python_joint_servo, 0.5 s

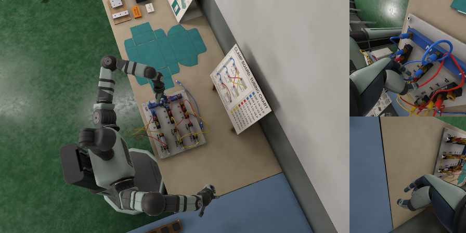R joints 156 16 -19 115 -13 -19 -141, 495 -343 941, 64 -38 -67, -18 78 -60, 13, tips 13 22 105, 13 58 106, 5 36 62, -8 34 56. L joints 133 65 47 112 58 -42 142, 420 247 906, 52 -47 -72, 85 30 43, 14, tips 13 -21 105, 13 -58 105, 6 -37 61, -9 -34 55. Torso joints 657. Base. Camera 316 -376 2408, 8 33 -94, 94 -33 -4
right.servo_j([2.726, 0.280, -0.323, 2.004, -0.224, -0.330, -2.463])
right.gripper.move(0.013)
right.move_thumb(0.013, 0.022, 0.105)
right.move_index(0.013, 0.058, 0.106)
right.move_middle(0.005, 0.036, 0.062)
right.move_ring(-0.008, 0.034, 0.056)
left.servo_j([2.315, 1.131, 0.821, 1.951, 1.007, -0.732, 2.476])
left.gripper.move(0.014)
left.move_thumb(0.013, -0.021, 0.105)
left.move_index(0.013, -0.058, 0.105)
left.move_middle(0.006, -0.037, 0.061)
left.move_ring(-0.009, -0.034, 0.055)
torso.move(0.657)
base.move(0.000, 0.000, 0.000)

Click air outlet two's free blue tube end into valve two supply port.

right.servo_j([2.724, 0.280, -0.322, 2.002, -0.224, -0.331, -2.463])
right.move_thumb(0.013, 0.022, 0.104)
right.move_index(0.012, 0.058, 0.106)
left.servo_j([2.397, 1.174, 0.831, 2.119, 1.028, -0.497, 2.508])
left.gripper.move(0.013)
left.move_thumb(0.013, -0.021, 0.104)
left.move_index(0.013, -0.057, 0.105)
left.move_middle(0.005, -0.036, 0.063)
